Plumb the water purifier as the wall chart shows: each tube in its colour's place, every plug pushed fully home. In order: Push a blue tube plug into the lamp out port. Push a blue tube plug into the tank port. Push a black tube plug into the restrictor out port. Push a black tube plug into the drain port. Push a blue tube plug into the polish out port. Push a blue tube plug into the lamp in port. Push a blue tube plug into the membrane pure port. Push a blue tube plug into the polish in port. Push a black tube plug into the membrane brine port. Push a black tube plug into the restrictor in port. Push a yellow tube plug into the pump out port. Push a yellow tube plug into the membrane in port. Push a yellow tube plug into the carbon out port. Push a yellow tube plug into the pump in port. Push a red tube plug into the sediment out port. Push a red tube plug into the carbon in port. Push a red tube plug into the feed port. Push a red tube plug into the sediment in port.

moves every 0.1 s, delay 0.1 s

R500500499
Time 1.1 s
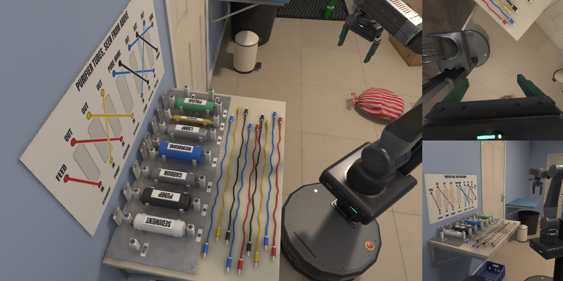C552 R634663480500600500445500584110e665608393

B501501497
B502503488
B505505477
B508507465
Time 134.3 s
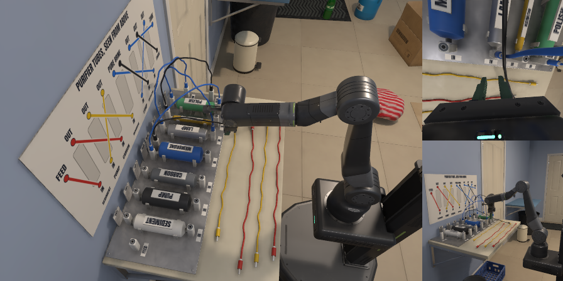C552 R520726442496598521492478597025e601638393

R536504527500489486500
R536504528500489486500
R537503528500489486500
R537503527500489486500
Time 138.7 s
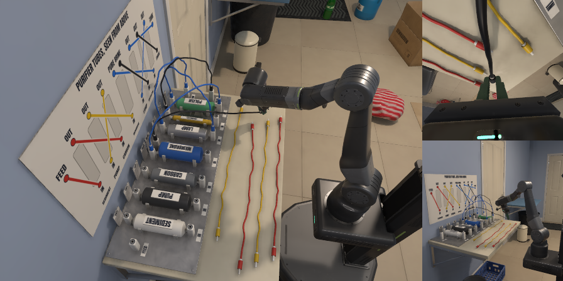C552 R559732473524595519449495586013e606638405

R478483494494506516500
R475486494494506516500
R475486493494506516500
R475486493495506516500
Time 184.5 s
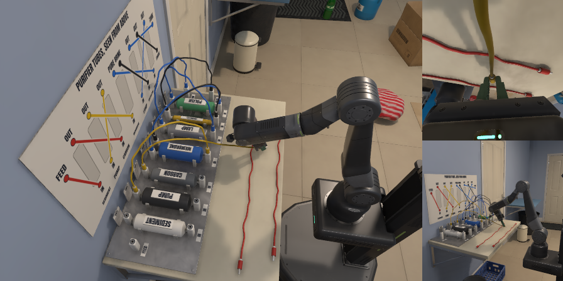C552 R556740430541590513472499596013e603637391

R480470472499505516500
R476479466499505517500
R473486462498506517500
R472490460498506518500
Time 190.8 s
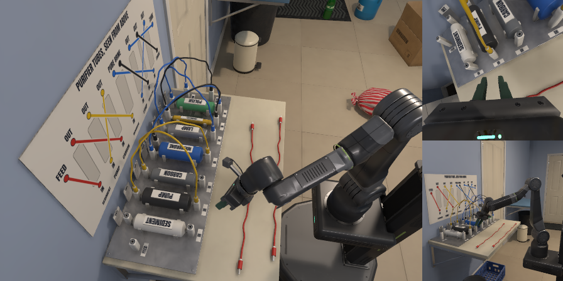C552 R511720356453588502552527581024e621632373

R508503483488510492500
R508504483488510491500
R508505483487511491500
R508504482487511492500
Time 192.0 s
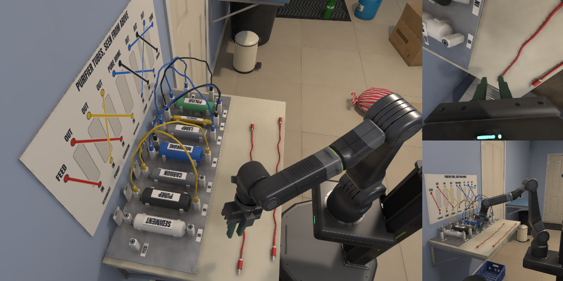C552 R520725332481592465591530528024e615633371

R507503482488510492500
R507504483488510492500
R507506484487511492500
R506507485487511492500
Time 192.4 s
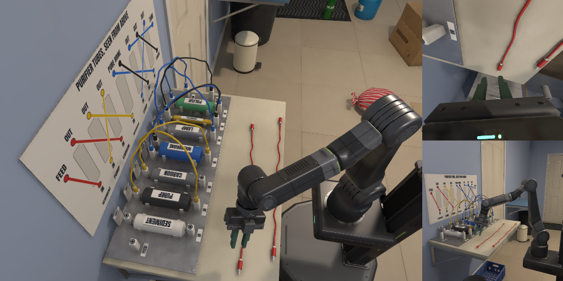C552 R523727323485586451597522508024e613634371

R505509486488510492500
R504511489488510491500
R503513491488510492500
R503514494490508494500
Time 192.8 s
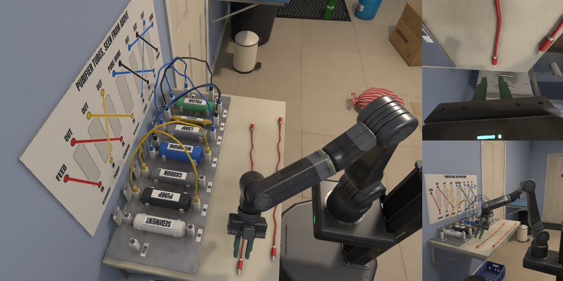C552 R525731317486577438599508488024e610635370

R502514497493505496500
R501509499496502498500
R501504500
hold
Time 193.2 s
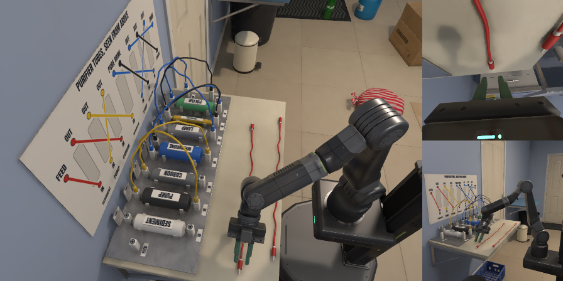C552 R526737315486571431598500480024e606636370

hold
hold
R501507501
R501515501500499500500
R500516501
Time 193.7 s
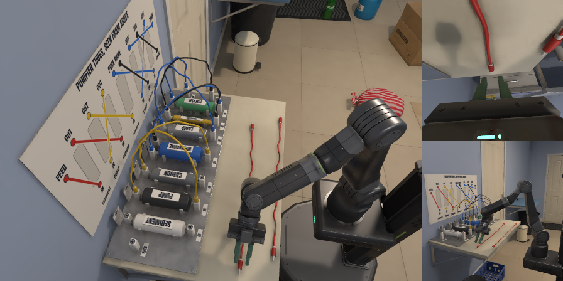C552 R526740315486571431598500480024e605637370

R500513501
R501510501
R502508500
hold
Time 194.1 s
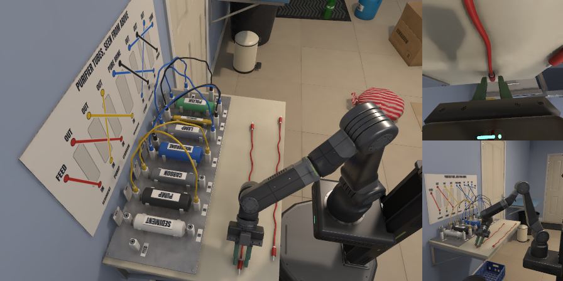C552 R526746315486571431598500481024e601638369

R501500500
R500499501500500500475
hold
hold
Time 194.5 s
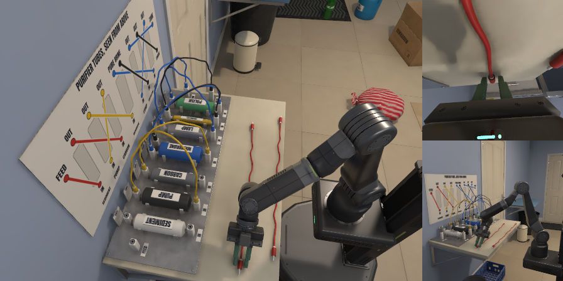C552 R526746315486571431598500481024e600639368

hold
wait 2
R501497499
R500488492502499501500
R498477485504497502500
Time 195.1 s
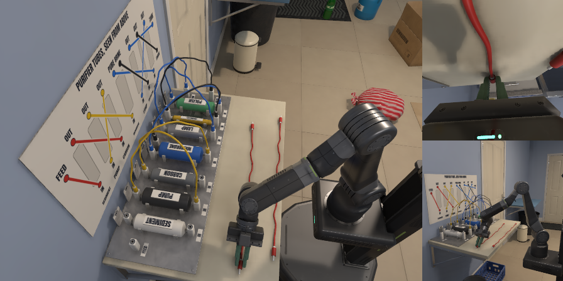C552 R526746315487571431598500481013e600639368

R497469480509495504500
R496467477513492505500
R495468473515491506500
R493472472515491507500
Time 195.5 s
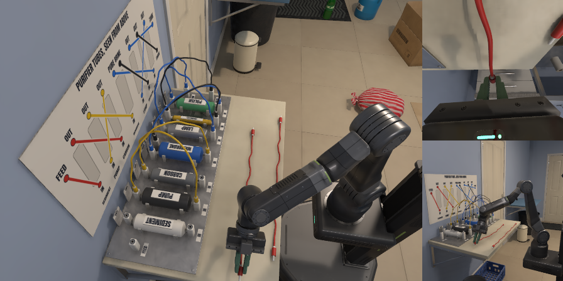C552 R524734307488579439599507489013e606637365

R487478473515491507500
R478485477515491506500
R467490490515491506500
R459492505515491507500
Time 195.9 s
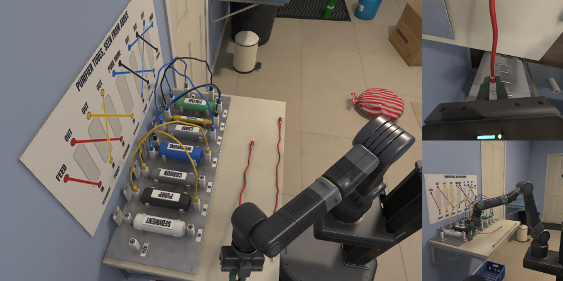C552 R518724295487590458598517506013e604639357

R457492514515491507500
R457493517515491507500
R457493518515492507500
R457493520515492507500
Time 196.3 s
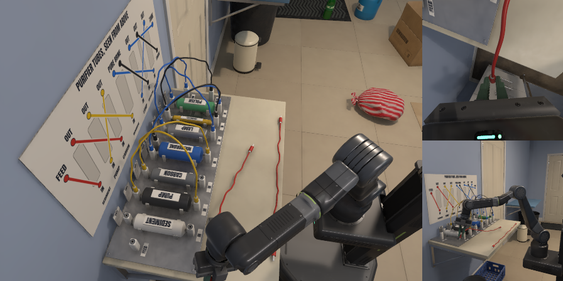C552 R499721299483596477594523524013e592647349

R458493521516491507500
R459494522516491507500
R459494523516491507500
R459494525515491506500
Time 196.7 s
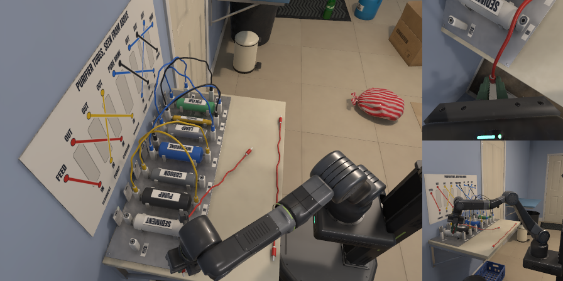C552 R480718308475597498588524542013e580657344

R460494526515491506500
R461495528516491507500
R463495530516491507500
R465496532515491507500
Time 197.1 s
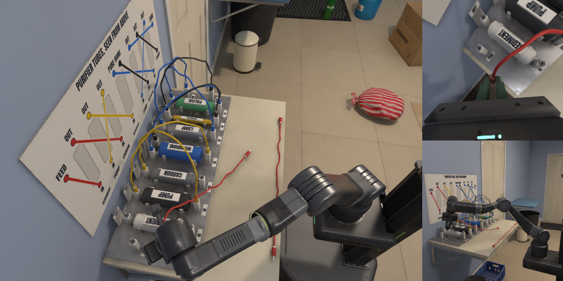C552 R461716319466593516579519559013e568670341

R467497534515491507500
R468499536516491507500
R470501537516491507500
R472503536515491507500
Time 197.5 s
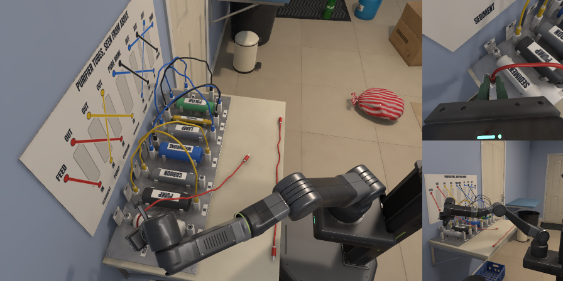C552 R446716334454583531568510572013e560679342

R476506531513492506500
R480508525510494505500
R486508519505497503500
R491508514
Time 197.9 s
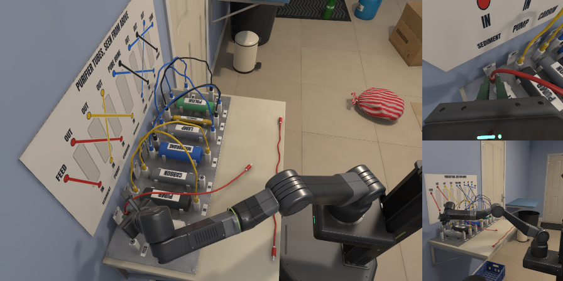C552 R435718348443572541559501581013e556681347

R496505507
R499502503
hold
hold
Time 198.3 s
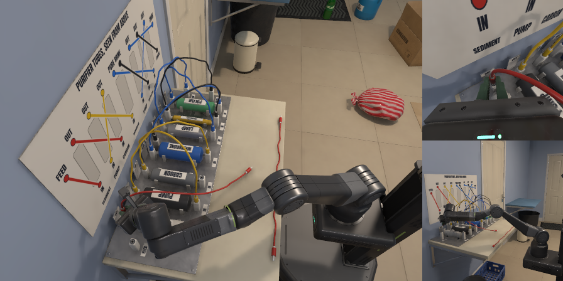C552 R432721351442571541558500581013e555683348

hold
hold
hold
hold
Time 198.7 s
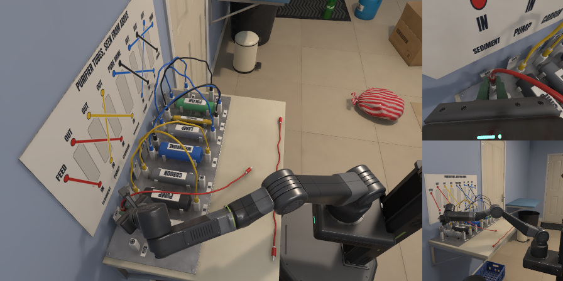C552 R432721351442571541558500581013e554683348

R502498501
hold
hold
hold
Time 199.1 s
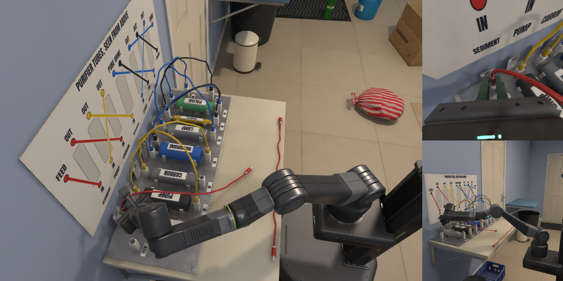C552 R432721351442571541558500581013e555683348

hold
hold
hold
hold
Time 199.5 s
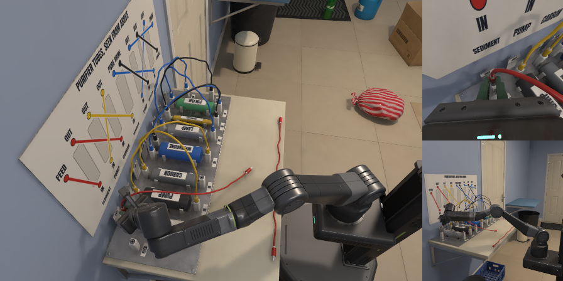C552 R432721351442571541558500581013e555683348

hold
hold
hold
hold
hold
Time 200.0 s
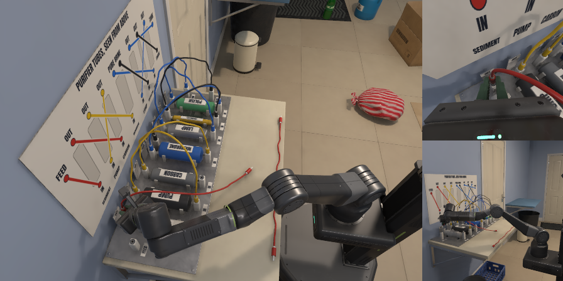C552 R432721351442571541558500581013e555683348

hold
R500503501502499502500
R500507501504499504500
R500508501
R501506501501500501500
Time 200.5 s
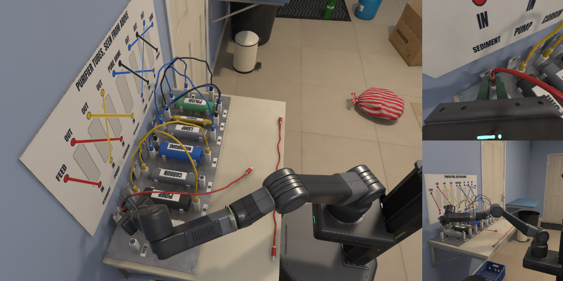C552 R432723352440568543558499582013e555682348

R501506501
R502505500
R502504501
R501502501
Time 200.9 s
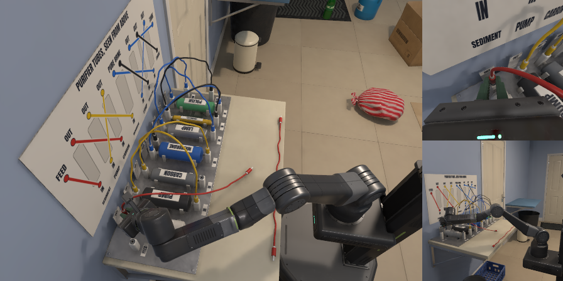C552 R431725351439567544558499582013e555682348

hold
hold
R501506501
R500512502
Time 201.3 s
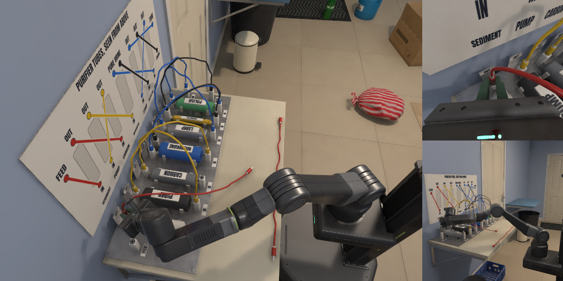C552 R431726351439567544558499582013e555682348

R500515502
R500516503
R499516503
hold
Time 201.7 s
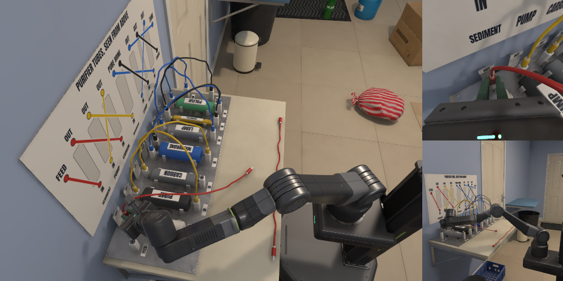C552 R431728351438565544558500582013e555682348

hold
R501506501
R502501501499500498512
R502500501
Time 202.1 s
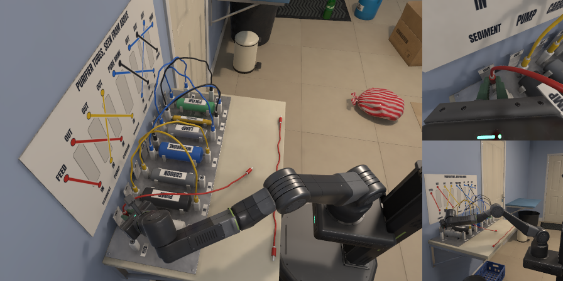C552 R431728351439566544558500582013e555682348

hold
hold
R502500501500500499500
hold
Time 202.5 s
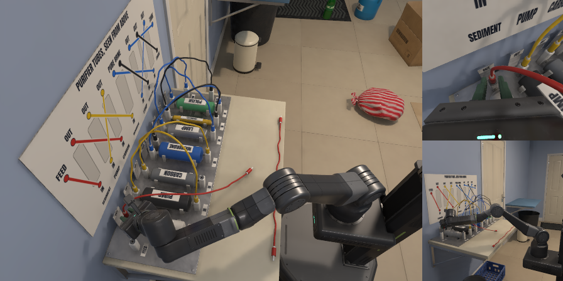C552 R432729351439567543558499582025e555682348

R503497500
R510491494
R519484488500499499500
R528478482500495494500
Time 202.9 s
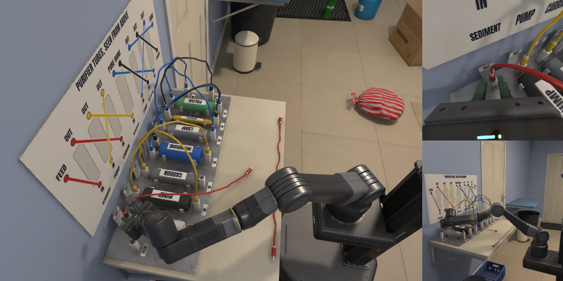C552 R434726349440567543557499582025e557680348

R533478478501492489500
R535478477502490487500
R536480476502489486500
R537481477502489486500
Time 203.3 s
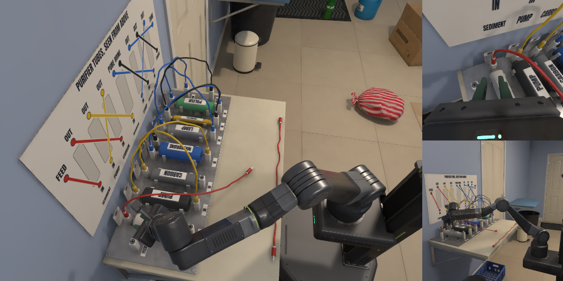C552 R448717340446575537545489588025e566669346

R538482478502489486500
R542484485501489485500
R545486493501489485500
R546491505502489486500
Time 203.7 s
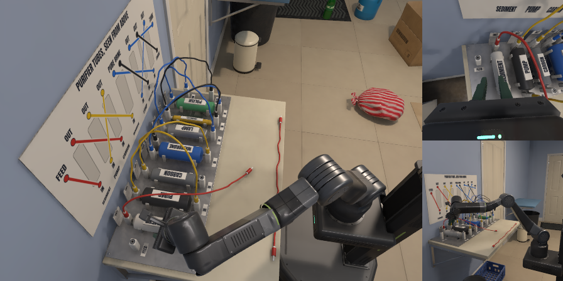C552 R465710331457585531526479594025e575661345

R545497515502489486500
R541502525502489485500
R537505531502489485500
R534508534502489485500
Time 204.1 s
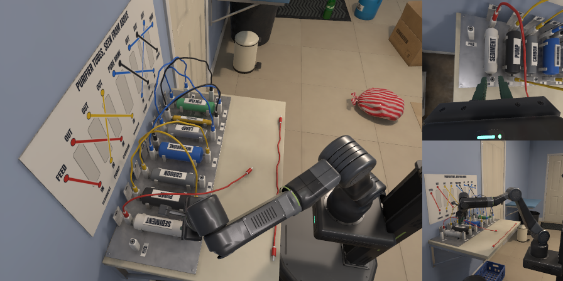C552 R484710338471592527504472596025e586650352

R533509536502489485500
R532510536502489486500
R532510537502490486500
R532509537502490486500
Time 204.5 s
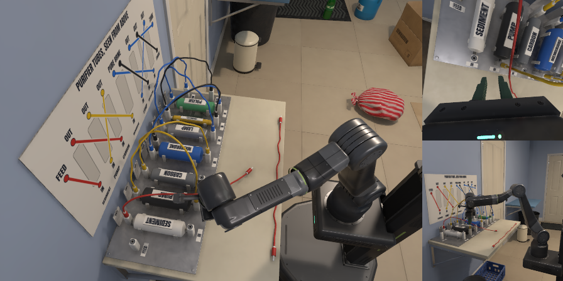C552 R498714354486595526481471594025e593643360

R531509536502489486500
R531510536502489485500
R531510536502489485500
R531510536502489486500
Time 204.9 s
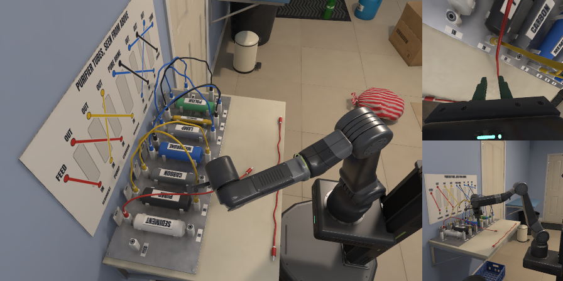C552 R512719369503596528460475588025e597640367

R531510536502489486500
R531511536502489486500
R530511536502489486500
R530512536502489486500
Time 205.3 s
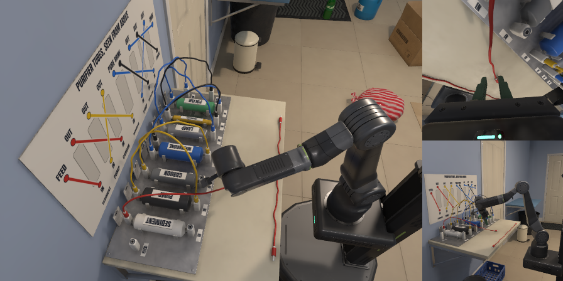C552 R525724385518593532441484579025e600638372

R529514535502489486500
R527516532502490487500
R523517528502491489500
R517518520502493492500
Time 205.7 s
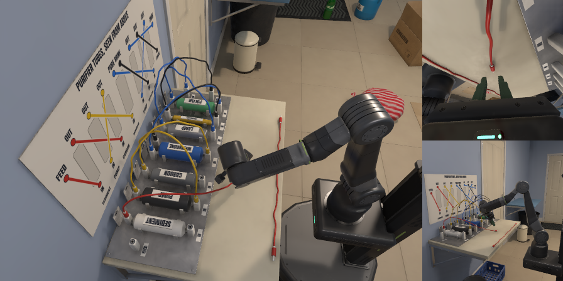C552 R537731400531587538427496568025e601638375

R510516512502496495500
R505510505
hold
R501500500500500500500
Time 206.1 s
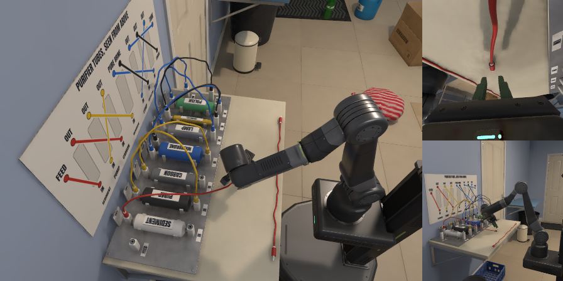C552 R541737405534584542423500564025e598639376

hold
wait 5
R500500500
hold
hold
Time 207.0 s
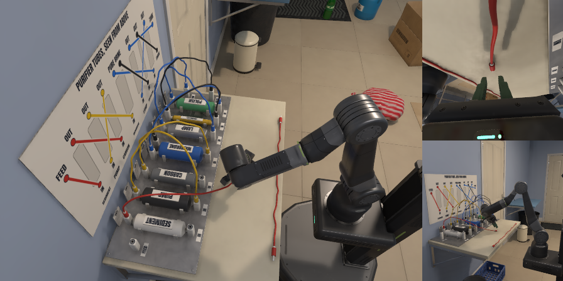C552 R541737404535584542423500564025e598639376

hold
R501508500
R501516500
R500516500
R500513500
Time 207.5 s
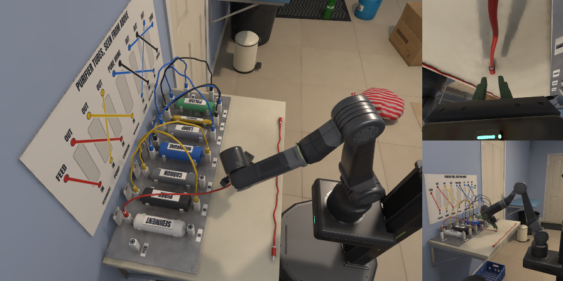C552 R540741404535584542423500564025e596640376

R501510500
R501508500
R501504500
hold
